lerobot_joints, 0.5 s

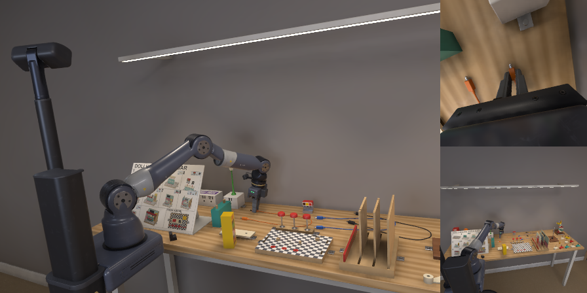R joints 30 74 35 11 76 -120, 624 -279 14, 0 21 -98, 100 -5 -1, 12. Torso joints 593. Base. Camera -823 -947 618, 86 49 -18, 48 -87 -10
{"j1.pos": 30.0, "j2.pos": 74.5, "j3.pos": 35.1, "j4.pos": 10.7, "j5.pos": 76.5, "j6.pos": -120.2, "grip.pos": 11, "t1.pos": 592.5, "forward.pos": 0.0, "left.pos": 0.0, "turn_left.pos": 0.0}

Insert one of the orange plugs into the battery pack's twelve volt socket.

{"j1.pos": 29.7, "j2.pos": 71.8, "j3.pos": 38.3, "j4.pos": 11.1, "j5.pos": 75.5, "j6.pos": -117.0, "grip.pos": 0, "t1.pos": 592.6, "forward.pos": 0.1, "left.pos": 0.0, "turn_left.pos": 0.0}
